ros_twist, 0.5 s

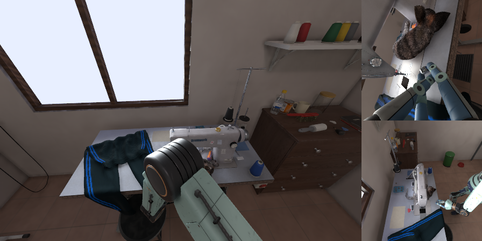R 472 162 56, 72 -53 -45, -39 22 -89, 30, tips 0 26 137, 15 13 156, -20 10 157. Base. Camera 61 204 754, 80 -6 -59, -8 -100 0

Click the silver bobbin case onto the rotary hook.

twist: {linear: {x: 0.068, y: 0.040, z: 0.007}, angular: {x: 0.31, y: 0.21, z: -1.26}}
gripper: {position: 0.027}
thumb: {thumb_x: 0.000, thumb_y: 0.000, thumb_z: 0.000}
index: {index_x: 0.000, index_y: 0.000, index_z: 0.000}
middle: {middle_x: 0.000, middle_y: 0.000, middle_z: 0.000}
cmd_vel: {linear: {x: 0.000, y: 0.000}, angular: {z: 0.000}}
